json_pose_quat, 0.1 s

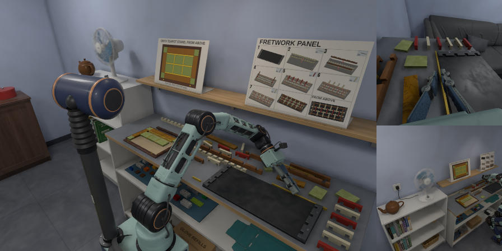R 543 -296 18, -22 -79 -57, -94 1 34, 12. Base. Camera -286 -521 694, 63 64 -43, 70 -72 -4
{"arm": {"position": [0.543, -0.296, 0.018], "rotation": [0.421, 0.675, -0.573, 0.196], "gripper": 0.012}, "base": [0.000, 0.000, 0.000]}

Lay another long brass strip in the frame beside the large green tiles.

{"arm": {"gripper": 0.000}}
